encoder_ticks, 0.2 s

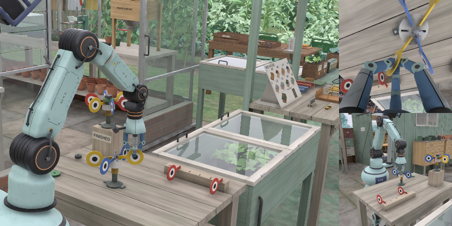R joints 0 16 109 -1 48 -46, 435 -4 137, -1 -1 -100, 68 73 -2, 0, tips 0 -9 146, 5 4 146, -6 4 145. Torso joints 273. Base. Camera -871 -1206 852, 75 59 -29, 63 -78 5
2048,2227,3289,2036,2593,1520,0,0,-9,146,5,4,146,-6,4,145,273,0,0,2048

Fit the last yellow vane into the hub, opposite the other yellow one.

2048,2232,3293,2035,2583,1521,21,0,10,135,-17,-10,128,16,-9,128,273,0,0,2048
